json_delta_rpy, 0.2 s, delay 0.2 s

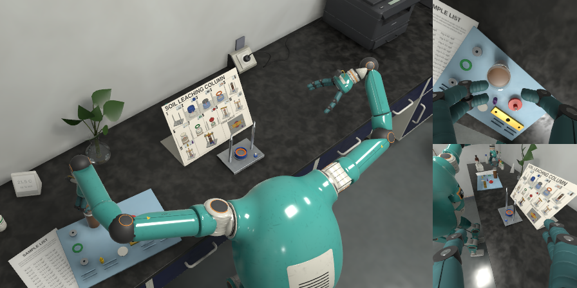R 417 -379 1145, 9 83 -55, 100 -8 4, 126, tips 0 -75 146, 12 74 147, -12 74 147. L 401 616 972, 2 2 -100, 71 -71 0, 48, tips 0 33 130, 12 -32 130, -12 -32 131. Base. Camera -676 599 2467, 59 -28 -76, -40 -92 2

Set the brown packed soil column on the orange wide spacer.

{"left": {"position": {"x": -0.2, "y": 0.7, "z": 0.3}}}
